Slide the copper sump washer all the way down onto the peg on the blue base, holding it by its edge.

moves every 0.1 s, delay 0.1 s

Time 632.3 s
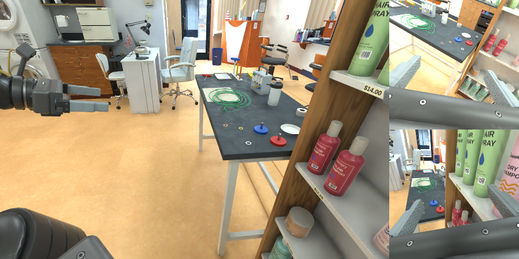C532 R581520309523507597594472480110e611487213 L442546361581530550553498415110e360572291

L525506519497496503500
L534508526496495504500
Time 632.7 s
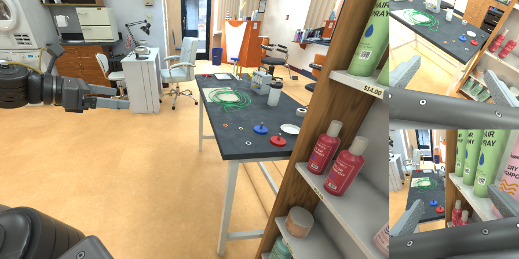C532 R581520309523507597594472480110e611487213 L452548369577536553557497418110e362566300

L544511532495493506500
L543512532494493506460
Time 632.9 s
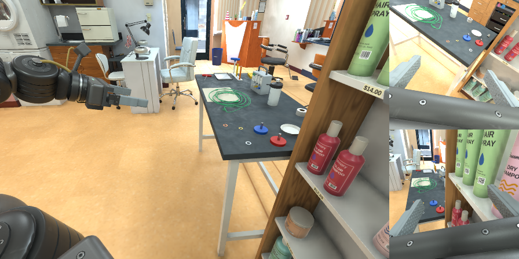C532 R581520309523507597594472480110e611487213 L461550375573540555561496421110e365561312

L543513533494493505460
L542513532495493505460
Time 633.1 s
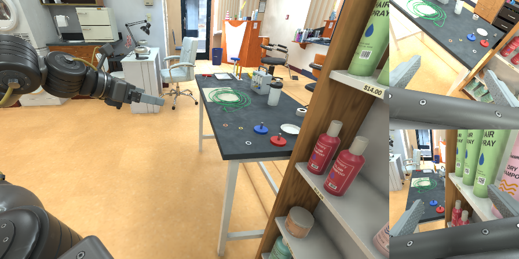C532 R581520309523507597594472480110e611487212 L470553382569546556565495424110e372556324

L542513532495493506500
L542514532495493506460
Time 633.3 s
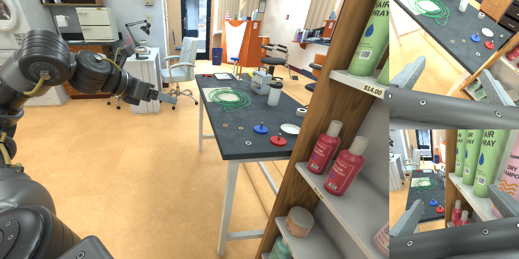C532 R581520309523507597594472480110e611487212 L480556390564551558569495428080e387552341

L542516532494493506460e553488541
L541517532494493506460e549483532
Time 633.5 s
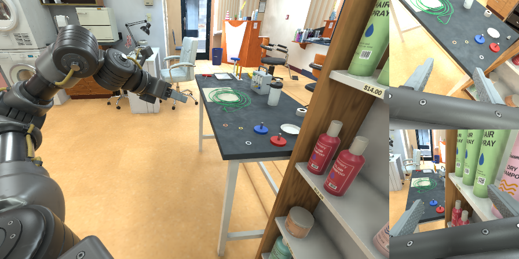C532 R581520309523507597594472480110e611487212 L489560397559556558573494432054e397551350

L541516532495493506474e548478526
L540517531495493506500e546477521
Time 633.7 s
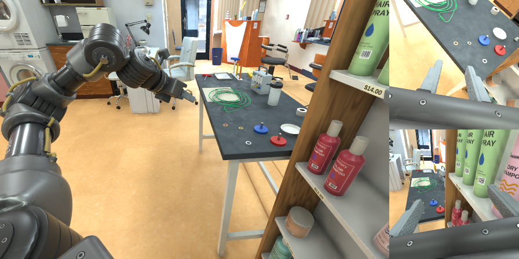C532 R581520309523507597594472480110e611487212 L495562402555560558575494434033e402548353

L540519532495492505500e549475518
L539520532495492505500e549478515
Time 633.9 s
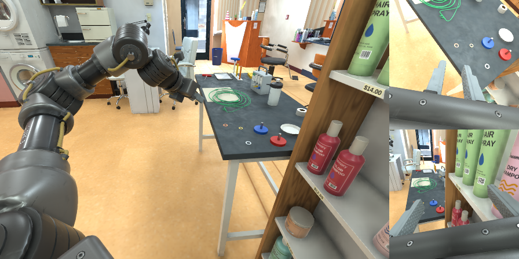C532 R581520309523507597594472480110e611487212 L504566408550565558578495438028e412544358

L538522532495493506500
L537524531495493506500
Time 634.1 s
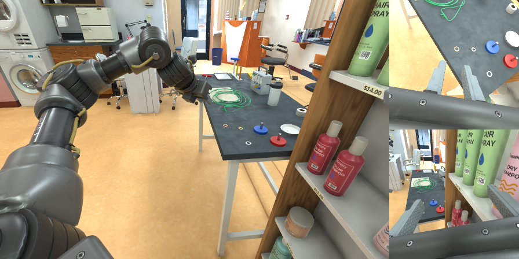C532 R581520309523507597594472480110e611487213 L514572416543570558582496443028e427538362

L535527530495493505500
L535530530495493505500
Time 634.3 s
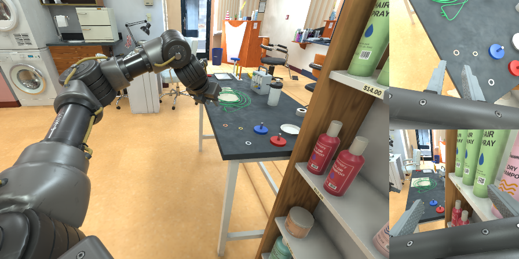C532 R581520309523507597594472480110e611487213 L519576421539573557584497446028e433538364

L532534529496494505500
L529536527496494505500
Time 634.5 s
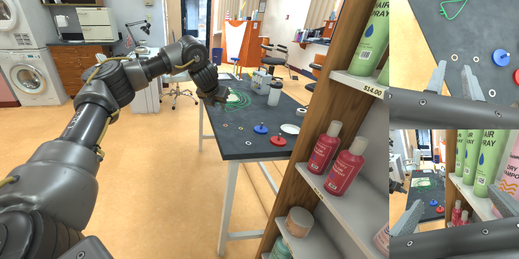C532 R581520309523507597594472480110e611487213 L528584428532577555587499451028e451539366

L523536523
L517533518499498501500
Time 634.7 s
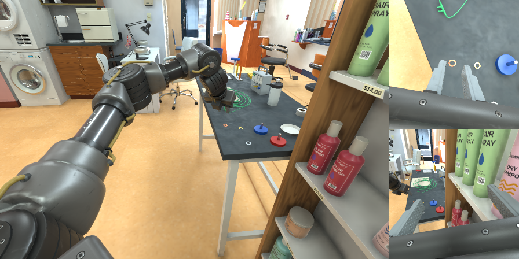C532 R581520309523507597594472480110e611487213 L532590432529579554589500454028e456540366

L509528513
L505521509
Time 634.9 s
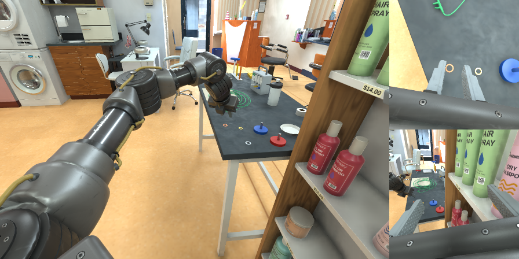C532 R581520309523507597594472480110e611487213 L535596435528579554589500454028e463543366

L503512505
L501505501
